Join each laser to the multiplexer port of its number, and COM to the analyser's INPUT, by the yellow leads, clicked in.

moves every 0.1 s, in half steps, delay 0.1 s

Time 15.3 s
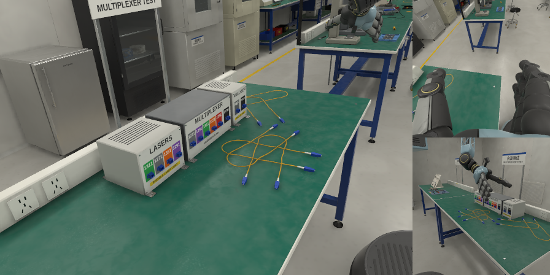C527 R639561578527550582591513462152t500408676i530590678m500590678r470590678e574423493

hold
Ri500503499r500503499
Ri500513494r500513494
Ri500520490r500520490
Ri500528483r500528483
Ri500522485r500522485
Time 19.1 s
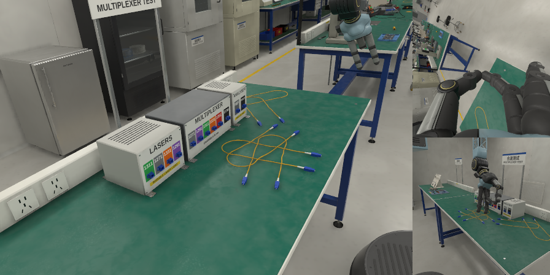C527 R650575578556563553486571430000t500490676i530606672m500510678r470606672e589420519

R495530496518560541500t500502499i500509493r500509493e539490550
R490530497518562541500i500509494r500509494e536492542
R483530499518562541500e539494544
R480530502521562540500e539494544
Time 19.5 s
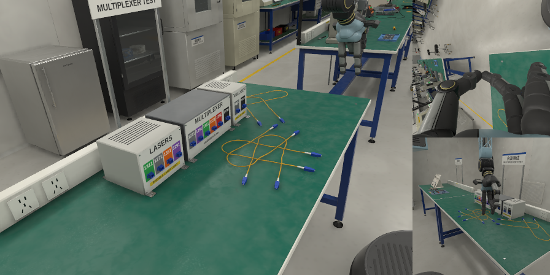C527 R648582577557573539441569457000t500490676i530612668m500510678r470612668e596418528

R475528505521564540500t500502499i500504497r500504496e540492543
R471528507520566539500t500501499i500503497e538492539
R466524511520566539500e541492538
R462522515520566539500m500496499e541494538
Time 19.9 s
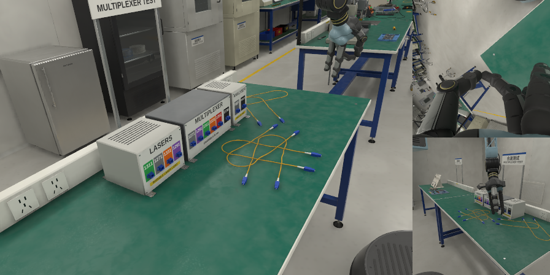C527 R642588578550582526415552501000t500489675i530612667m500509678r470611668e603417535

R460518521520568539500e542490537
R455516523518568538500
R453512529518568538500
R451508535518568538500
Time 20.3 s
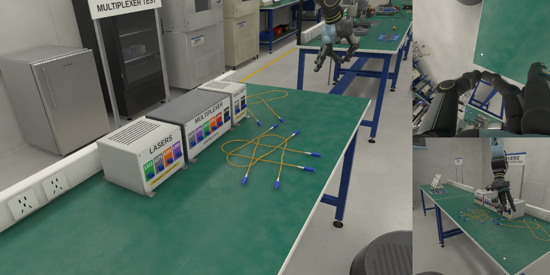C527 R633592582538591517417526549000t500489675i530611668m500509678r470610668e610416542

R450504542518570538500
R451500548515570538500
R453496552514570537500
R453490557514570537500
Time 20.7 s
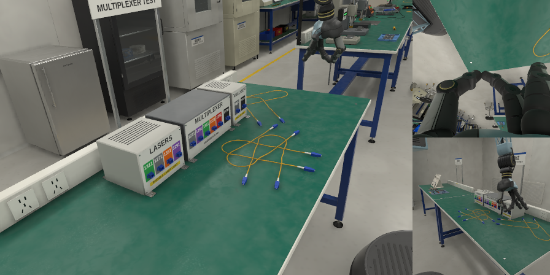C527 R622592592522597513448500585000t500489675i530611668m500509678r470610668e619415548

R457486563515570535500
R457482566514568537500t500502499
R462480569512568536500
R467474576512568536500
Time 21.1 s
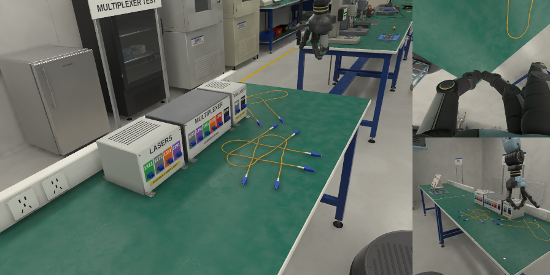C527 R613589605505598517497483599000t500489675i530611668m500509678r470610668e627413553

R470470578511566534500m500497498
R474466579509566536500
R480462582508564535500
R484460583508562535500m500497499
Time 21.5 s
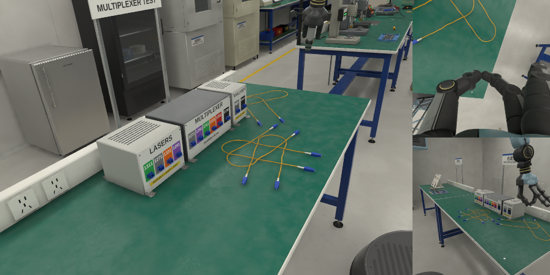C527 R607582622492597524546482587000t500489675i530611668m500509678r470610669e636412557

R488460578508556532500
R494466565506548528500
R496472549504534521500
R501482534501522514500
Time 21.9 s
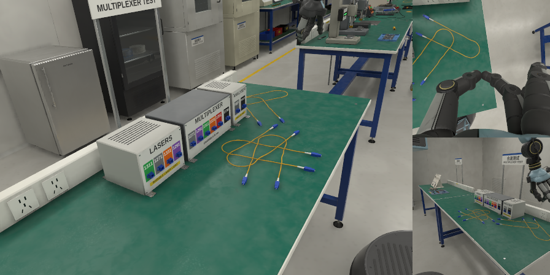C527 R606575636483593532575491565000t500489675i530611668m500509678r470610669e643411560

R500492516502512507500
R499498504
hold
R500498500500498500500
